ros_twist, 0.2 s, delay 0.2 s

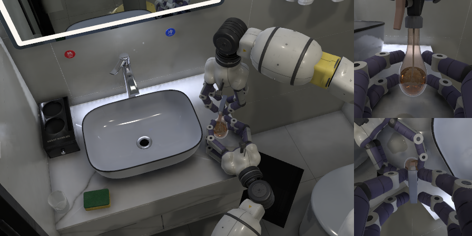R 911 -109 903, 0 -1 -100, 61 80 0, 17, tips 29 -21 234, 29 22 234, -29 23 234, -29 -21 234. L 905 -108 754, 100 2 -8, 2 -100 0, 33, tips 29 30 233, 29 -29 233, -29 -41 233, -29 42 233. Camera 144 326 2032, 55 -18 -81, -34 -94 -3

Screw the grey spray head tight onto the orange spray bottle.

right_twist: {linear: {x: 0.003, y: 0.002, z: 0.011}, angular: {x: 0.00, y: 0.00, z: 0.00}}
right_gripper: {position: 0.030}
right_thumb: {thumb_x: 0.000, thumb_y: 0.000, thumb_z: 0.000}
right_index: {index_x: 0.000, index_y: 0.000, index_z: 0.000}
right_middle: {middle_x: 0.000, middle_y: 0.000, middle_z: 0.000}
right_ring: {ring_x: 0.000, ring_y: 0.000, ring_z: 0.000}
left_twist: {linear: {x: 0.000, y: 0.000, z: 0.000}, angular: {x: 0.00, y: 0.00, z: 0.00}}
left_gripper: {position: 0.019}
left_thumb: {thumb_x: 0.000, thumb_y: 0.000, thumb_z: 0.000}
left_index: {index_x: 0.000, index_y: 0.000, index_z: 0.000}
left_middle: {middle_x: 0.000, middle_y: 0.000, middle_z: 0.000}
left_ring: {ring_x: 0.000, ring_y: 0.000, ring_z: 0.000}
